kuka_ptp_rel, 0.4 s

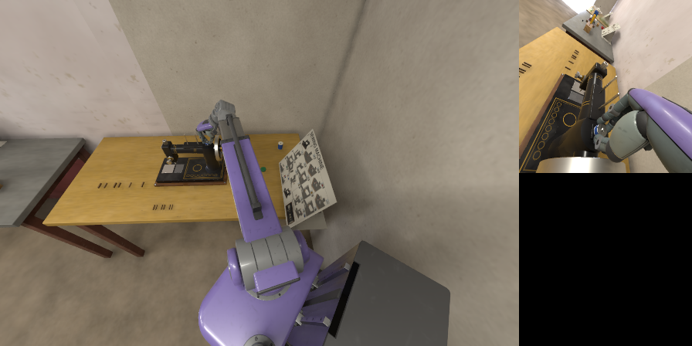R joints 39 94 87 34 -70 -61, 608 -308 1038, 7 -1 -100, 96 29 6, 12, tips 15 33 122, 24 61 123, 6 58 123, -8 29 65, -17 30 57. Torso joints 697. Base. Head -55 52. Camera -1 108 1669, 35 -50 -79, -82 -58 0

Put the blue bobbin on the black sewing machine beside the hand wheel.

GRIP(14.1)
SET_thumb({thumb_x -0.7, thumb_y -9.4, thumb_z 2.4})
SET_index({index_x 0.6, index_y 4.1, index_z 1.0})
SET_middle({middle_x -0.5, middle_y 4.9, middle_z 1.6})
SET_ring({ring_x -0.5, ring_y -0.4, ring_z 1.2})
